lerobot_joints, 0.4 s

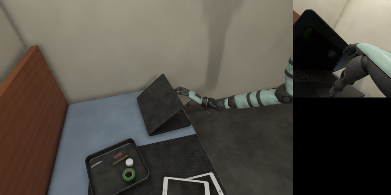R joints 14 -10 72 -22 31 1, 465 15 89, 83 19 -52, 54 -11 83, 96, tips 15 -6 124, 27 112 117, 5 119 115, -18 121 112, -43 116 93. Torso joints 15. Base. Camera 246 802 828, 38 -66 -65, -90 -42 -9
{"j1.pos": 13.6, "j2.pos": -10.3, "j3.pos": 72.3, "j4.pos": -21.7, "j5.pos": 31.4, "j6.pos": 1.2, "grip.pos": 100, "thumb_x.pos": 14.5, "thumb_y.pos": -5.6, "thumb_z.pos": 124.2, "index_x.pos": 26.7, "index_y.pos": 111.9, "index_z.pos": 117.4, "middle_x.pos": 5.0, "middle_y.pos": 118.9, "middle_z.pos": 114.6, "ring_x.pos": -17.7, "ring_y.pos": 121.3, "ring_z.pos": 112.5, "little_x.pos": -42.8, "little_y.pos": 115.8, "little_z.pos": 92.6, "t1.pos": 15.3, "forward.pos": 0.0, "left.pos": 0.0, "turn_left.pos": 0.0}

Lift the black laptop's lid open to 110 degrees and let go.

{"j1.pos": 15.4, "j2.pos": -11.1, "j3.pos": 72.0, "j4.pos": -27.5, "j5.pos": 32.0, "j6.pos": -3.2, "grip.pos": 100, "thumb_x.pos": 15.1, "thumb_y.pos": -22.7, "thumb_z.pos": 117.6, "index_x.pos": 27.5, "index_y.pos": 115.4, "index_z.pos": 118.5, "middle_x.pos": 5.0, "middle_y.pos": 117.2, "middle_z.pos": 118.8, "ring_x.pos": -17.0, "ring_y.pos": 115.6, "ring_z.pos": 116.2, "little_x.pos": -41.5, "little_y.pos": 110.2, "little_z.pos": 97.3, "t1.pos": 15.5, "forward.pos": 0.1, "left.pos": 0.0, "turn_left.pos": 0.0}
